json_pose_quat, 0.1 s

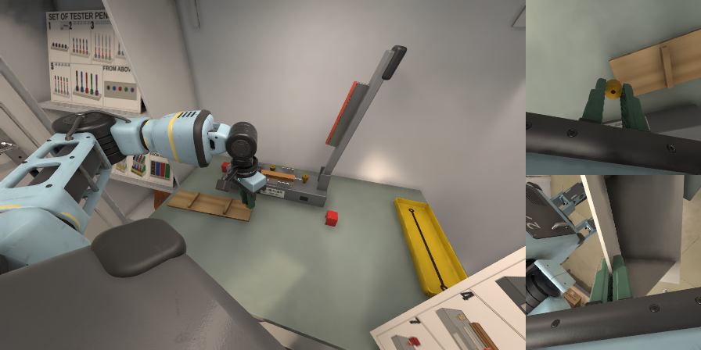R 353 -311 282, -41 28 -87, 72 -49 -50, 3. L 443 308 77, 1 -1 -100, 16 99 -1, 20. Base. Head 37 39. Camera 174 51 482, 62 46 -63, 60 -80 0
{"right": {"position": [0.353, -0.311, 0.282], "rotation": [0.227, -0.854, -0.453, 0.121], "gripper": 0.003}, "left": {"position": [0.443, 0.308, 0.077], "rotation": [0.004, 0.078, 0.997, -0.004], "gripper": 0.020}, "base": [0.000, 0.000, 0.000], "head": [0.641, 0.681]}

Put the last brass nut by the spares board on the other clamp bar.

{"right": {"position": [0.352, -0.311, 0.282], "rotation": [0.230, -0.853, -0.452, 0.123], "gripper": 0.000}, "left": {"position": [0.467, 0.311, 0.089], "rotation": [0.001, -0.148, 0.989, -0.006], "gripper": 0.000}, "head": [0.640, 0.680]}
